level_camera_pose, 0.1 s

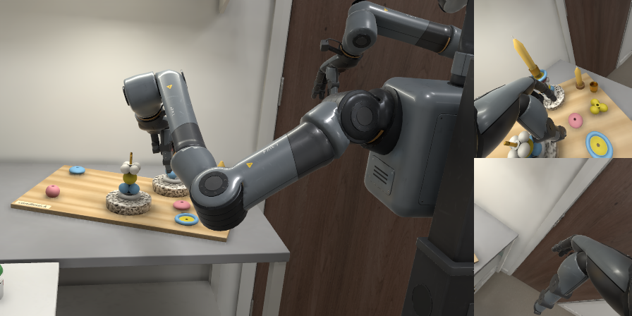R 273 290 1482, 0 100 0, -23 0 97, 96, tips 17 -13 122, 29 106 123, 6 107 125, -18 107 121. L -113 449 1293, 24 97 -4, -3 -4 -100, 36, tips 17 -10 123, 27 -82 125, 6 -44 74, -13 -41 66. Base. Camera 1382, 3 31 95, 99 -11 0
R568573620500600500477500597096t500500500i500500500m500500500r500500500 L472612573524597496497496400036t500500500i500500500m500500500r500500500 B500500500

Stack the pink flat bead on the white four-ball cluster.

L478623575521598496492497400036m500500501
